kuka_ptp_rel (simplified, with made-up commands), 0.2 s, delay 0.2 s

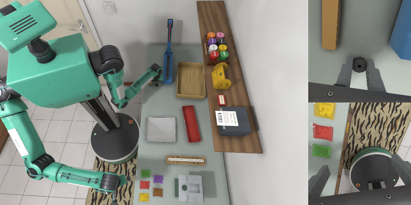R joints 50 3 -66 75 46 -96 61, 569 75 196, 0 0 -100, 0 -100 0, 110. L joints 1 -9 116 104 4 -96 40, -96 551 37, 1 0 -100, 42 91 0, 23. Torso joints 866. Base. Camera 678 285 1229, -45 13 -88, 35 94 -4

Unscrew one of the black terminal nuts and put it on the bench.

R: PTP_REL {A1 0.00, A2 -0.03, A3 -0.03, A4 0.07, A5 -0.03, A6 -0.06, A7 0.09}
L: PTP_REL {A1 -0.11, A2 0.29, A3 -0.12, A4 -0.86, A5 -0.05, A6 0.25, A7 -0.13}
L: GRIP(0.1)
